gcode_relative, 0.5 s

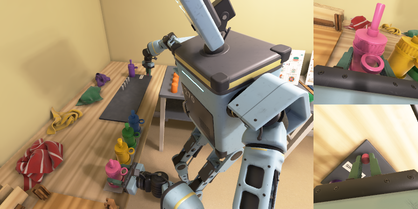R 80 -831 40, -1 0 -100, -52 85 0, 19. L 501 77 71, 78 -60 -17, -61 -80 -1, 57. Base. Camera 445 464 718, -26 -75 -61, -95 32 1

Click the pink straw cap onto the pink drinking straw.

T1 G91 G1 X45.5 Y83.0 Z43.7 A0.0 B0.0 C0.0 S9.2
T2 G91 G1 X0.0 Y0.0 Z0.0 A0.0 B0.0 C0.0 S47.6
